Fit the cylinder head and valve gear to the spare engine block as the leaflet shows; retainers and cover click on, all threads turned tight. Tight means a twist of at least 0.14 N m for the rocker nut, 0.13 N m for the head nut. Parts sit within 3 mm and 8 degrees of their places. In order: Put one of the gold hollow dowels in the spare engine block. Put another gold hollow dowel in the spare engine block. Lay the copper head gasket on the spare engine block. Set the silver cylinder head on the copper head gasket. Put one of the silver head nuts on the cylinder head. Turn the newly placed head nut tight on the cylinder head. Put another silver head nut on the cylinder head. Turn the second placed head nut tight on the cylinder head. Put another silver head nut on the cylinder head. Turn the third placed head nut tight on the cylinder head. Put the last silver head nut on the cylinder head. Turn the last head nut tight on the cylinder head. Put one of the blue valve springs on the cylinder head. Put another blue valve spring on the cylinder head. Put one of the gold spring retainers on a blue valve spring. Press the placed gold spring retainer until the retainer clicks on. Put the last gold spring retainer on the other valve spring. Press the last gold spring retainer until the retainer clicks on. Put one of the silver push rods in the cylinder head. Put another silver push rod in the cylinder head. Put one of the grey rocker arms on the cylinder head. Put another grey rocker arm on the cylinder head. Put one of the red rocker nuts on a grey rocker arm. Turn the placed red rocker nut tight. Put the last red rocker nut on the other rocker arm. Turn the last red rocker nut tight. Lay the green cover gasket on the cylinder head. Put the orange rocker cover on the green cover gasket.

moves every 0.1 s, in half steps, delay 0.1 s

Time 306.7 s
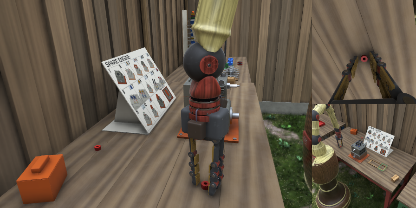C519 R522588366500600500580500440034e559420369

hold
R502496501500500500475
hold
hold
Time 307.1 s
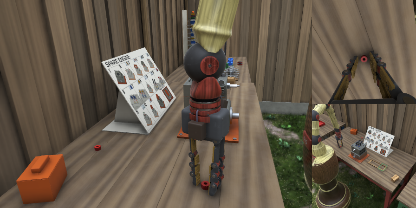C519 R522588366500600500580500440034e559420369

hold
hold
hold
hold
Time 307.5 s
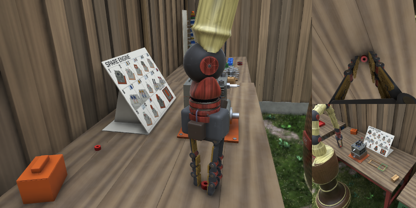C519 R522588366500600500580500440020e559420369

hold
hold
hold
hold
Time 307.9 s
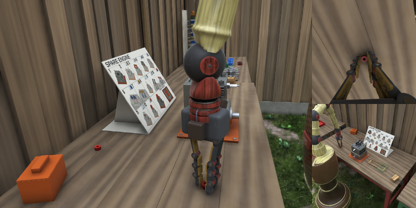C519 R522588366500600500580500440018e559420369

hold
R502484501500498500500
R503468503500496500500
R503442514499488502500
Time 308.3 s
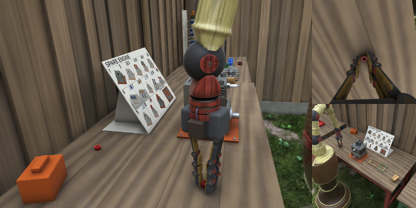C519 R522585366500600500581500442018e561418369

R509422529500478500500
R512406549500470500500
R515404569500464500500
R517408583501462498500
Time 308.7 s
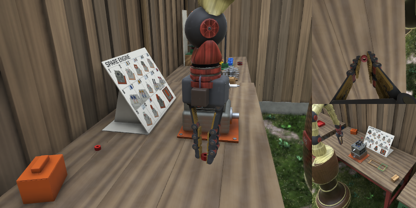C519 R524569374499600499590501456018e569408373

R518414590501464498500
R520418597503464499500
R521422601503462499500
R522428602503462499500
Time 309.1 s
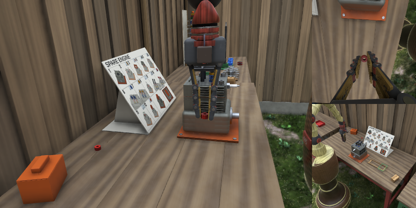C519 R527551394499600499598501483018e584396382

R522430604503464499500
R523432606503464499500
R522434608501462498500
R522438610501462498500
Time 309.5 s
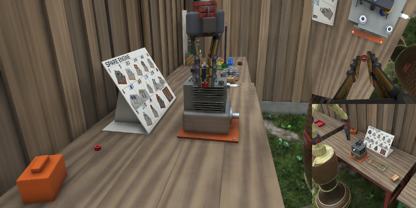C519 R532537416499600499599501510018e595389389

R521440612503462499500
R523444613503464499500
R523450613503464499500
R523468606503466499500
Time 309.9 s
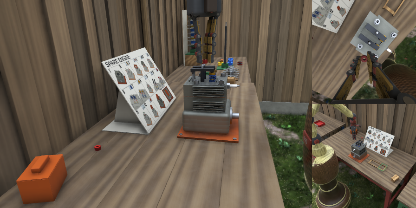C519 R536525440499600499593501537018e601386395

R521488595502470501500
R513512562502478501500
R506526530503486499500
R504524508503492499500
